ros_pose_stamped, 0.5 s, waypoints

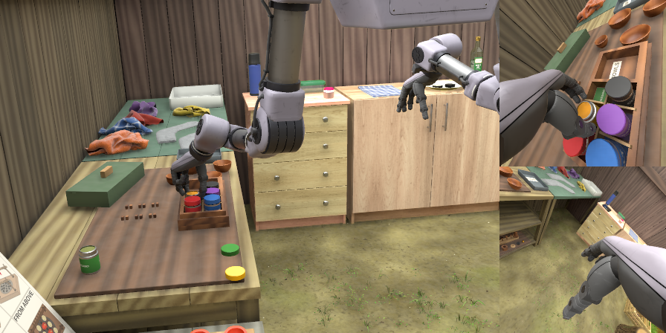R 430 -330 245, 0 0 -100, 100 0 0, 96, tips 15 -12 123, 26 105 124, 5 106 125, -16 106 122, -40 102 103. L 477 357 85, -1 1 -100, -85 -52 0, 51, tips 15 -14 124, 23 -80 125, 5 -80 125, -11 -41 64, -27 -38 59. Base. Camera -873 622 600, 90 -29 -31, -32 -95 -5
right_pose: {position: {x: 0.4300, y: -0.3303, z: 0.2447}, orientation: {x: 0.708, y: 0.706, z: 0.000, w: 0.002}}
right_gripper: {position: 0.0960}
right_thumb: {thumb_x: 0.0150, thumb_y: -0.0121, thumb_z: 0.1231}
right_index: {index_x: 0.0259, index_y: 0.1054, index_z: 0.1244}
right_middle: {middle_x: 0.0050, middle_y: 0.1063, middle_z: 0.1253}
right_ring: {ring_x: -0.0161, ring_y: 0.1062, ring_z: 0.1217}
right_little: {little_x: -0.0397, little_y: 0.1020, little_z: 0.1032}
left_pose: {position: {x: 0.4772, y: 0.3573, z: 0.0845}, orientation: {x: -0.872, y: 0.489, z: 0.005, w: 0.003}}
left_gripper: {position: 0.0510}
left_thumb: {thumb_x: 0.0151, thumb_y: -0.0138, thumb_z: 0.1242}
left_index: {index_x: 0.0235, index_y: -0.0799, index_z: 0.1255}
left_middle: {middle_x: 0.0050, middle_y: -0.0799, middle_z: 0.1255}
left_ring: {ring_x: -0.0115, ring_y: -0.0413, ring_z: 0.0638}
left_little: {little_x: -0.0271, little_y: -0.0378, little_z: 0.0585}
base: {forward: 0.0000, left: 0.0000, turn_left: 0.000}

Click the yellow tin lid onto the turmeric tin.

right_pose: {position: {x: 0.4299, y: -0.3302, z: 0.2447}, orientation: {x: 0.708, y: 0.706, z: 0.000, w: 0.002}}
right_thumb: {thumb_x: 0.0150, thumb_y: -0.0120, thumb_z: 0.1231}
left_pose: {position: {x: 0.3955, y: 0.3554, z: 0.1133}, orientation: {x: -0.899, y: 0.438, z: 0.003, w: 0.001}}
left_gripper: {position: 0.0549}
left_thumb: {thumb_x: 0.0151, thumb_y: -0.0114, thumb_z: 0.1242}
left_index: {index_x: 0.0236, index_y: -0.0818, index_z: 0.1255}
left_middle: {middle_x: 0.0050, middle_y: -0.0819, middle_z: 0.1255}
left_ring: {ring_x: -0.0115, ring_y: -0.0404, ring_z: 0.0659}
left_little: {little_x: -0.0273, little_y: -0.0378, little_z: 0.0587}
